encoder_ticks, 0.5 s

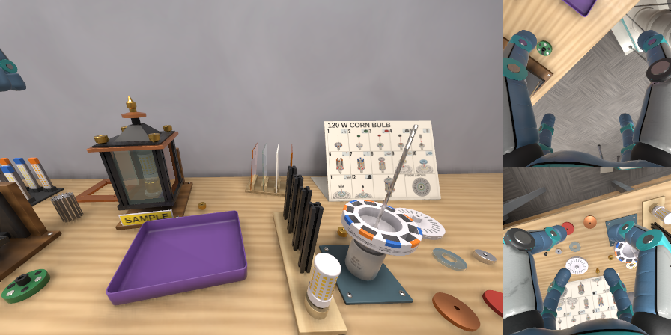R joints 64 94 -32 137 118 -100 26, 273 -328 1151, 1 0 -100, 78 63 1, 60, tips 0 -36 123, 36 0 123, 0 37 123, -37 0 123. L joints 87 94 -60 140 -63 92 -14, 277 306 1139, 1 1 -100, 16 -99 -1, 124, tips 0 69 123, 69 0 124, 0 -69 124, -69 0 124. Torso joints 498. Base. Head 8 24. Camera 167 13 1126, 90 13 -41, 14 -99 0
2773,3120,1688,3611,3393,909,2343,60,0,-36,123,36,0,123,0,37,123,-37,0,123,3037,3116,1369,3637,1329,3099,1893,124,0,69,123,69,0,124,0,-69,124,-69,0,124,498,0,0,2048,2138,2323

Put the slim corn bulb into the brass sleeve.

2775,3119,1689,3610,3395,906,2344,59,0,-35,123,36,0,123,0,37,123,-37,0,123,3088,2811,1246,3603,1198,3029,2606,89,0,54,124,47,0,124,0,-47,123,-47,0,123,497,0,0,2048,2138,2323
